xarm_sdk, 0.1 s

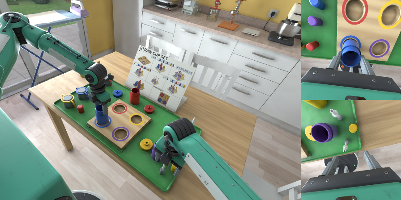R 429 -258 139, 0 0 -100, -3 -100 0, 76. L 467 158 127, 0 0 -100, -3 -100 0, 53. Base. Camera 131 -329 721, 63 39 -67, 60 -80 10
right.set_servo_cartesian([429.4, -258.2, 139.4, -179.8, 0.1, -1.9])
right.set_gripper_position(587)
left.set_servo_cartesian([467.2, 157.9, 127.3, 179.7, 0.2, -1.8])
left.set_gripper_position(411)
base.move(0.0, 0.0, 0.0)

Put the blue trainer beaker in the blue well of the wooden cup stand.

right.set_servo_cartesian([429.6, -258.2, 139.3, -179.8, 0.1, -1.9])
left.set_servo_cartesian([468.1, 157.6, 125.5, 179.7, 0.1, -1.9])
left.set_gripper_position(294)
base.move(0.0, 0.2, 0.0)
